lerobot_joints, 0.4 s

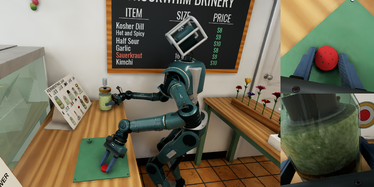R joints 30 -2 -33 69 -109 24 -57, 605 108 862, 61 78 -14, 78 -62 0, 100. L joints 102 124 -125 113 -144 58 80, 220 653 823, 22 54 -81, 93 -37 0, 41. Torso joints 369. Base. Camera -183 1214 1454, 37 -86 -36, -91 -42 5
{"right_j1.pos": 30.0, "right_j2.pos": -1.9, "right_j3.pos": -33.3, "right_j4.pos": 68.6, "right_j5.pos": -108.5, "right_j6.pos": 23.9, "right_j7.pos": -57.3, "right_grip.pos": 91, "left_j1.pos": 101.9, "left_j2.pos": 123.6, "left_j3.pos": -125.0, "left_j4.pos": 113.4, "left_j5.pos": -144.3, "left_j6.pos": 58.0, "left_j7.pos": 79.9, "left_grip.pos": 37, "t1.pos": 369.0, "forward.pos": 0.0, "left.pos": 0.0, "turn_left.pos": 0.0}

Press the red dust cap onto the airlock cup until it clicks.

{"right_j1.pos": 30.0, "right_j2.pos": -1.9, "right_j3.pos": -33.3, "right_j4.pos": 68.0, "right_j5.pos": -108.3, "right_j6.pos": 23.7, "right_j7.pos": -57.7, "right_grip.pos": 81, "left_j1.pos": 101.1, "left_j2.pos": 125.1, "left_j3.pos": -118.5, "left_j4.pos": 117.9, "left_j5.pos": -140.0, "left_j6.pos": 62.1, "left_j7.pos": 73.8, "left_grip.pos": 28, "t1.pos": 370.0, "forward.pos": -0.1, "left.pos": 0.1, "turn_left.pos": 0.0}
